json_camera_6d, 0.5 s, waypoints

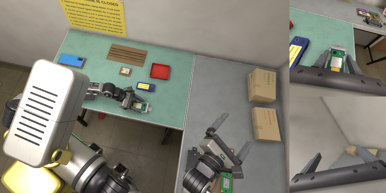R 288 108 594, 70 -62 35, 65 76 6, 110. L -23 51 1072, 78 41 48, -23 89 -39, 58. Base. Camera 1038, 1 -40 -92
{"right": {"position": [0.288, 0.108, 0.594], "rotation": [0.302, -0.187, -0.935, 0.650, 0.758, 0.058], "gripper": 0.110}, "left": {"position": [-0.023, 0.051, 1.072], "rotation": [0.587, -0.189, -0.787, -0.230, 0.894, -0.385], "gripper": 0.058}, "base": [0.000, 0.000, 0.000]}

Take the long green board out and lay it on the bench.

{"right": {"position": [0.288, 0.108, 0.594], "rotation": [0.302, -0.187, -0.935, 0.650, 0.758, 0.058], "gripper": 0.110}, "left": {"position": [-0.023, 0.048, 1.066], "rotation": [0.587, -0.188, -0.787, -0.230, 0.894, -0.385], "gripper": 0.038}, "base": [0.000, 0.000, 0.000]}
